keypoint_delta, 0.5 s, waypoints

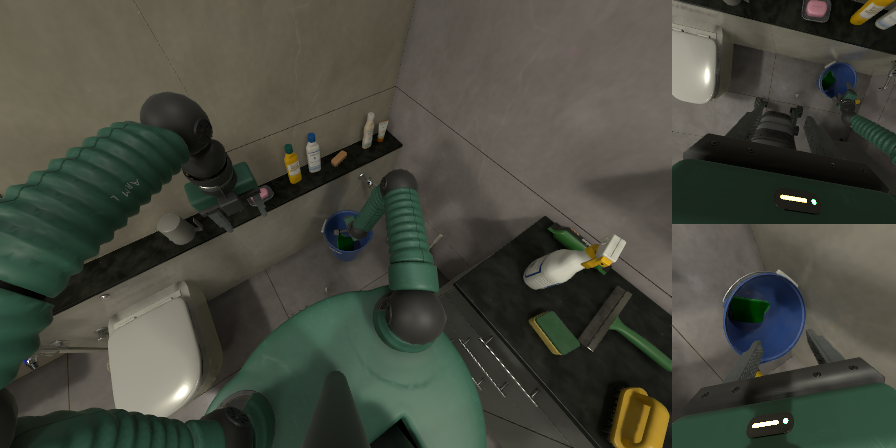R 68 992 537, -8 85 52, -41 -51 76, 75. L -209 445 263, -4 100 7, 86 0 51, 71. Base. Camera 1432, 0 87 49, 100 0 0

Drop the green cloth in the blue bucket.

done
